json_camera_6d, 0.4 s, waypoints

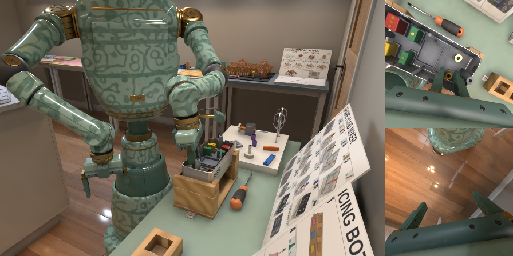R -282 209 822, 0 92 39, 96 -11 27, 110. L 9 106 695, 17 92 35, -20 38 -90, 23. Base. Camera 1283, 0 -92 -38
{"right": {"position": [-0.282, 0.209, 0.822], "rotation": [-0.289, -0.369, 0.883, 0.957, -0.110, 0.267], "gripper": 0.110}, "left": {"position": [0.009, 0.106, 0.695], "rotation": [0.964, -0.083, -0.253, -0.205, 0.376, -0.904], "gripper": 0.023}, "base": [0.000, 0.000, 0.000]}

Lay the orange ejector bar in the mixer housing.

{"right": {"position": [-0.282, 0.209, 0.822], "rotation": [-0.289, -0.369, 0.883, 0.957, -0.110, 0.267], "gripper": 0.110}, "left": {"position": [0.014, 0.047, 0.675], "rotation": [0.964, -0.083, -0.253, -0.204, 0.376, -0.904], "gripper": 0.023}, "base": [0.000, 0.000, 0.000]}
